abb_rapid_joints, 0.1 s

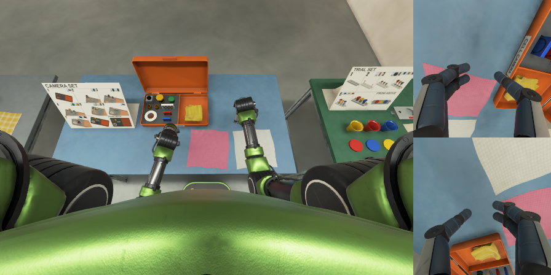R joints -7 2 95 -17 -60 -154, 544 -186 123, 0 0 -100, -96 27 0, 38, tips 0 -28 146, 12 27 147, -12 27 147. L joints -13 -22 113 -22 -48 -147, 415 181 111, 14 -1 -99, 97 19 14, 43, tips 0 31 146, 12 -30 147, -12 -30 147. Torso joints 823. Base. Head 0 69. Camera 89 5 953, 36 0 -93, 0 -100 0
T_ROB_R: MoveAbsJ [-7.3,2.3,94.6,-16.6,-60.2,-153.7], vmax, fine, tool0;
T_ROB_R: g_MoveTo 37.6;
T_ROB_R: Set_thumb [0.0,-28.0,146.0];
T_ROB_R: Set_index [11.5,26.7,146.7];
T_ROB_R: Set_middle [-11.5,26.7,146.7];
T_ROB_L: MoveAbsJ [-13.1,-21.7,113.1,-22.4,-47.8,-146.7], vmax, fine, tool0;
T_ROB_L: g_MoveTo 43.0;
T_ROB_L: Set_thumb [0.0,30.6,145.7];
T_ROB_L: Set_index [11.5,-29.5,146.7];
T_ROB_L: Set_middle [-11.5,-29.6,146.7];
Set_torso [823.4];
Set_base [0.0,0.0,0.0];
Set_head [0.0,68.7];

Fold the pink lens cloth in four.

T_ROB_R: MoveAbsJ [-7.7,1.7,95.1,-16.9,-60.2,-153.3], vmax, fine, tool0;
T_ROB_R: g_MoveTo 37.2;
T_ROB_R: Set_thumb [0.0,-28.1,146.0];
T_ROB_R: Set_index [11.5,26.8,146.6];
T_ROB_R: Set_middle [-11.5,26.8,146.7];
T_ROB_L: MoveAbsJ [-13.6,-21.8,112.9,-22.9,-47.8,-146.0], vmax, fine, tool0;
T_ROB_L: g_MoveTo 43.4;
T_ROB_L: Set_thumb [0.0,30.5,145.7];
T_ROB_L: Set_index [11.5,-29.6,146.7];
T_ROB_L: Set_middle [-11.5,-29.3,146.7];
Set_base [0.0,-0.2,0.0];
Set_head [0.0,68.6];
